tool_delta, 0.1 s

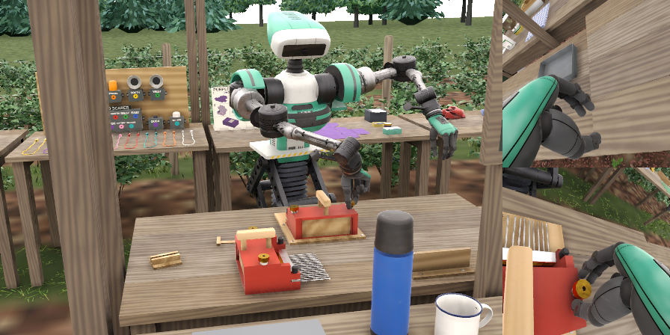R 294 568 1542, 2 100 1, 42 -2 91, 31, tips 15 24 124, 24 70 125, 6 69 125, -10 40 66, -21 39 60. L 663 497 1821, 1 100 1, -44 0 90, 32, tips 15 -23 124, 24 -70 126, 6 -70 125, -10 -40 66, -21 -39 59. Base. Camera 1505, -1 28 96, 100 3 0

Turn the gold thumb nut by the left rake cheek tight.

R501499499502501489499t499500500r500500500l500500500 L500500500500500500499t500501500i500499499m500499500r500500500l500500500 B500500500
